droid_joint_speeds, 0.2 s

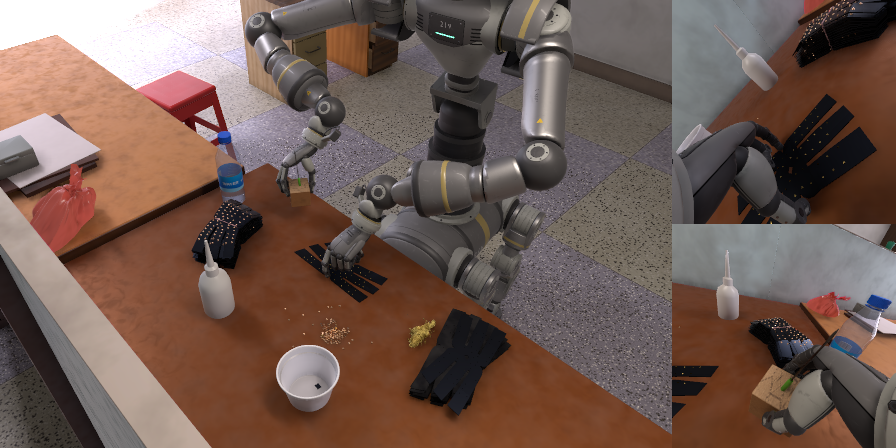R joints 81 56 -104 128 13 -78 139, 524 -168 855, 27 32 -91, 77 -64 0, 42, tips 13 11 104, 17 66 105, 4 65 105, -10 65 102, -24 61 92. L joints 80 30 -98 93 -148 53 -113, 615 34 790, -1 1 -100, -95 31 1, 45, tips 13 0 101, 13 -79 103, 5 -37 59, -8 -34 52, -18 -34 47. Torso joints 224. Camera 1325 572 1687, -60 -47 -65, -61 79 0

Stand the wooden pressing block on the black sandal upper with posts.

[-0.03, -0.38, 0.12, -0.19, 0.10, -0.19, 0.01, 0.67, 0.000, 0.000, 0.000, 0.000, 0.000, 0.000, 0.000, 0.000, 0.000, 0.000, 0.000, 0.000, 0.000, 0.000, 0.000, 0.16, 0.12, 0.04, 0.21, 0.13, 0.13, -0.05, 0.42, 0.000, 0.000, 0.000, 0.002, -0.006, -0.002, 0.000, 0.000, 0.000, 0.000, 0.000, 0.000, 0.000, 0.000, 0.000, 0.001]
